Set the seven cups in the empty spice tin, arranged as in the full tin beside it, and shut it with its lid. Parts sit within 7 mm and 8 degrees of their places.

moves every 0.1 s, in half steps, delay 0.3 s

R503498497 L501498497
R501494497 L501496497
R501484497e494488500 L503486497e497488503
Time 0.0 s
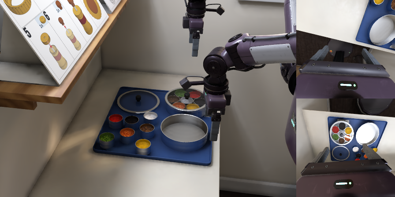C532 R543652579500600500500500400110e618579562 L548669478500600500500500600110e589572412

R504472499e496474501 L504472499e497474503
R504462499e496464501 L504462499e498464505
R503452497e495458498 L503454497e501460504
R501446497e494454494 L501448497e503458501
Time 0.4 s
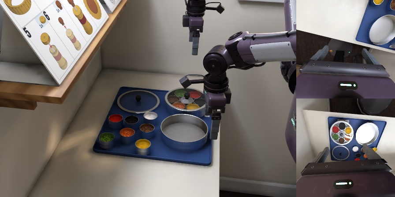C532 R543649579500600500500500400110e618576562 L548666478500600500500500600110e590569412

R501452497e494458496 L501452497e499460503
R504460499e494460500 L501458497e497462503
R504460499e496462501 L502460499e497462503
R501458497e496462499 L502460499e498462505
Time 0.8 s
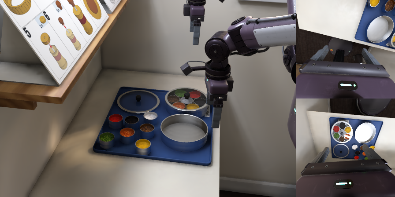C532 R543638579500600500500500400110e618566561 L548655478500600500500500600110e590559411

R501460497e494462502 L503462497e497462503
R503458497e494460500 L503460497e497462503
R503458497e496460499 L501460497e497462503
R504462499e496462501 L501460497e498462505
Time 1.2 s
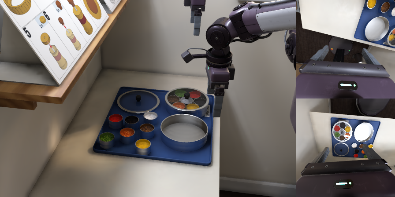C532 R543629579500600500500500400110e618558561 L548646478500600500500500600110e590550411

R504460499e494462502 L503460497e498462505
R501458497e494460500 L504460499e497462503
R501458497e494460500 L502460499e497462503
R503464497e495464504 L501464497e495464504
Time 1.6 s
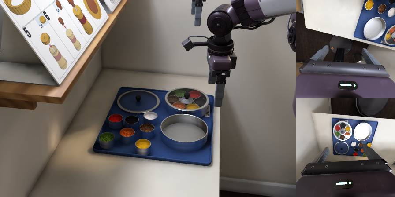C532 R544620579500600500500500400110e618549561 L548637478500600500500500600110e590541411

R503476497e496470508 L503476497e491470505
Le494484506
hold
L501498497
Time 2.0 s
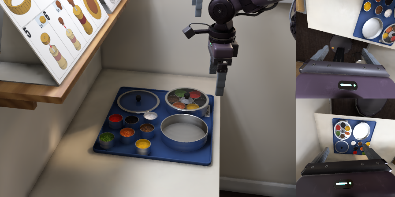C532 R544613579500600500500500400110e618540562 L548630478500600500500500600110e589533412

hold
hold
hold
B500501506
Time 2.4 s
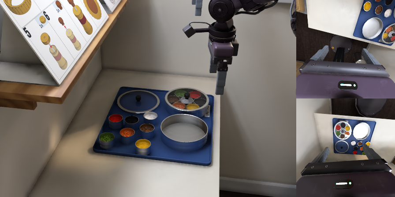C532 R543613579500600500500500400110e618540562 L548630478500600500500500600110e589532412

B501503519
B502505533
B503506545
B503508556
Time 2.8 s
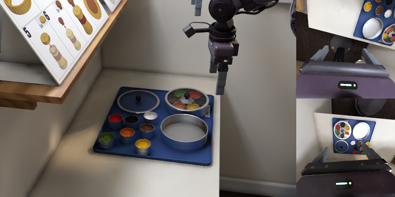C532 R541613577500600500502500400110e616540561 L548630475500600500498500600110e591532410

B504509564
B504510569
B504510571
R504496501 L504498501 B503510570
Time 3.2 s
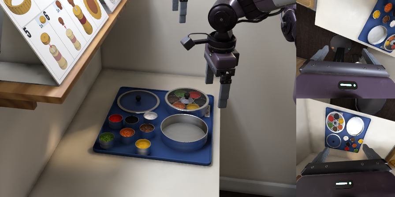C532 R521613554500600500519500402110e598540552 L544630456500600500481500598110e598532399

B503510567
B503509561
B503507552
B502506540
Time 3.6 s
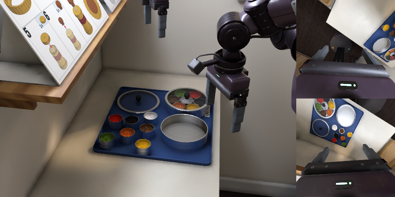C532 R502613522500600500540500408110e577540536 L546630431500600500460500592110e611532387

B502504528
B501502514
hold
hold
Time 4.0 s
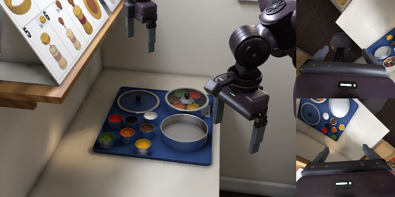C532 R494613500500600500552500414110e567540524 L550630416500600500449500586110e620532381

hold
hold
hold
hold
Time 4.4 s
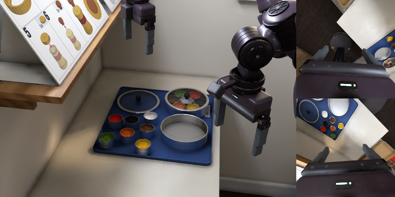C532 R493613500500600500552500415110e567540524 L550630416500600500448500585110e620532381

hold
hold
R503502503500498500500
R506518511500486500500
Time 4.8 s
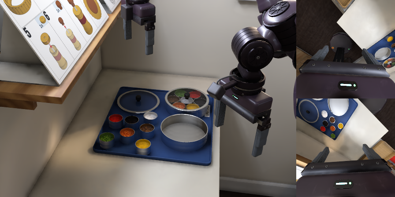C532 R493613499500600500552500415110e566540524 L550630415500600500448500585110e620532381

R508536523500470500460
R512556538500454500460
R513570548500444500460
R512576551501440502460
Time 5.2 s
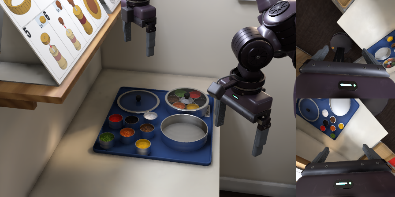C532 R494617502500600500562500421110e567541526 L550630415500600500448500585110e620532381

R512576551501440502500e500530536
R514576550500440500500e496536536
R514576550500440500500
R512576551501438502500
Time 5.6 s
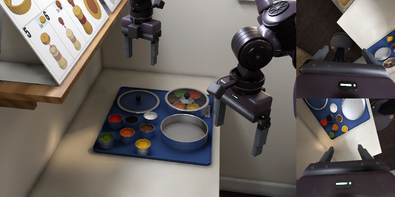C532 R496634514500600500590500456070e568547534 L550630415500600500448500585110e620532381

R512576551501438502500
R513576553504440501500
R513576553507440502500
R513576553510438503500
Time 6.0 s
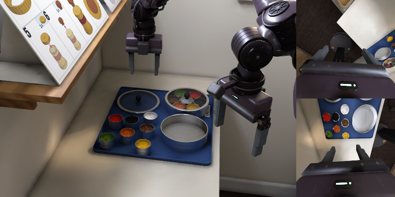C532 R498652525500600500600500502068e568553539 L550630415500600500448500585110e620532381

R511576553511438507500
R509576554512438509500
R509576554514440510500e479514501
R508576552514440514500
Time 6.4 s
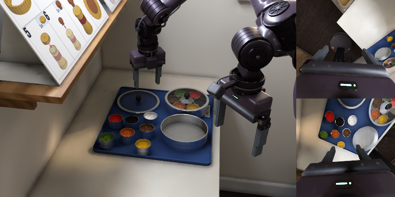C532 R500670537497600506588500548068e564556540 L550630415500600500448500585110e620532381

R508574550512440517500
R507570549511442517500
R506566547508444516500
R505556537505452515500
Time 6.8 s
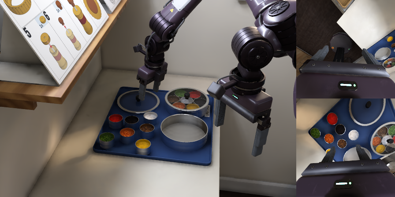C532 R502688549483598511557500582068e561560541 L550630415500600500448500585110e620532381

R504546528505462513500
R503530520503474509500
R504518511502484506500
R504506505499492504500
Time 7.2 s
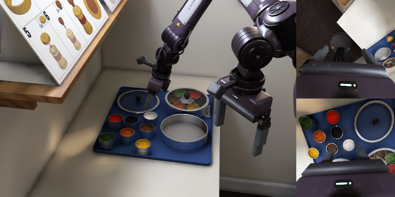C532 R502701558469595507523500597068e558567544 L550630415500600500448500585110e620532381

R503500501
R502498499500500500500
hold
hold
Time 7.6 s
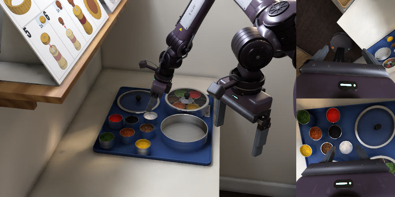C532 R502704560466594505515500599068e557570545 L550630415500600500448500585110e620532380

R504498499
hold
hold
R506496498
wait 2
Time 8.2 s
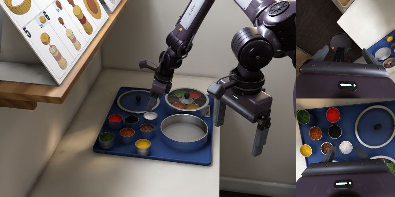C532 R502704560466594505515500599068e557570545 L550630415500600500448500585110e620532381

hold
R502516499
R500534500
R500544500
R501544502
